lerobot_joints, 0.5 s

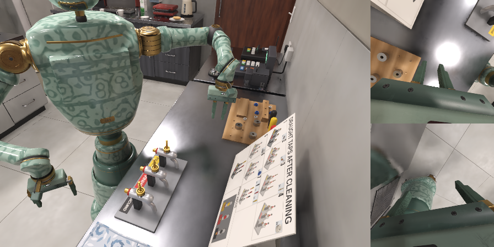R joints 18 46 -45 116 77 -110 84, 327 -249 822, 0 0 -100, 0 -100 0, 110. L joints 92 92 -93 119 117 -89 21, 363 420 1037, 13 -14 -98, -52 -85 5, 29. Torso joints 391. Base. Camera 959 -31 1561, -71 35 -61, 43 90 2
{"right_j1.pos": 18.1, "right_j2.pos": 46.4, "right_j3.pos": -44.5, "right_j4.pos": 116.1, "right_j5.pos": 77.1, "right_j6.pos": -109.6, "right_j7.pos": 84.2, "right_grip.pos": 100, "left_j1.pos": 91.7, "left_j2.pos": 91.8, "left_j3.pos": -92.9, "left_j4.pos": 118.9, "left_j5.pos": 117.3, "left_j6.pos": -88.8, "left_j7.pos": 21.4, "left_grip.pos": 26, "t1.pos": 390.9, "forward.pos": 0.0, "left.pos": 0.0, "turn_left.pos": 0.0}

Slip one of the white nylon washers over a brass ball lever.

{"right_j1.pos": 18.4, "right_j2.pos": 46.8, "right_j3.pos": -44.6, "right_j4.pos": 116.8, "right_j5.pos": 77.6, "right_j6.pos": -110.0, "right_j7.pos": 84.9, "right_grip.pos": 100, "left_j1.pos": 88.8, "left_j2.pos": 97.6, "left_j3.pos": -97.3, "left_j4.pos": 104.3, "left_j5.pos": 116.2, "left_j6.pos": -86.7, "left_j7.pos": 7.0, "left_grip.pos": 26, "t1.pos": 387.9, "forward.pos": 0.1, "left.pos": 0.2, "turn_left.pos": 0.0}
